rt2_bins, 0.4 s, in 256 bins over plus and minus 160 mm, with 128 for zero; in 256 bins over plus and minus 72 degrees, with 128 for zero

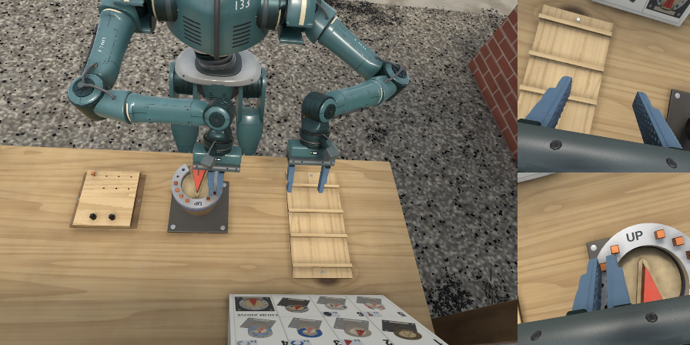R 507 9 161, 45 -4 -89, -1 -100 4, 8. L 504 236 188, 52 0 -86, 1 -100 1, 70. Base. Camera 896 26 913, -51 11 -85, 3 99 11

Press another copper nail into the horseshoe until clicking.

0 128 128 128 128 128 128 201 128 128 128 128 128 128 92 128 128 128
